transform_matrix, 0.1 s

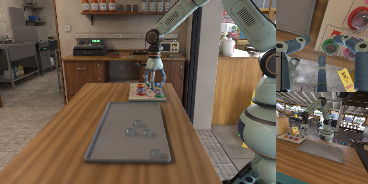R 498 -34 90, 0 0 -100, 15 -99 0, 52, tips 0 -34 147, 29 17 146, -30 17 147. Base. Camera 177 991 389, 36 -89 -30, -93 -37 -1
matrix: 0.988 0.152 0.004 0.498 0.152 -0.988 -0.003 -0.034 0.003 0.004 -1.000 0.090; gripper: 0.052; thumb: 0.000 -0.034 0.147; index: 0.029 0.017 0.146; middle: -0.030 0.017 0.147
base: 0.000 0.000 0.000

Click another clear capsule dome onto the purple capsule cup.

matrix: 0.986 0.169 0.004 0.492 0.169 -0.986 -0.003 0.024 0.003 0.004 -1.000 0.090
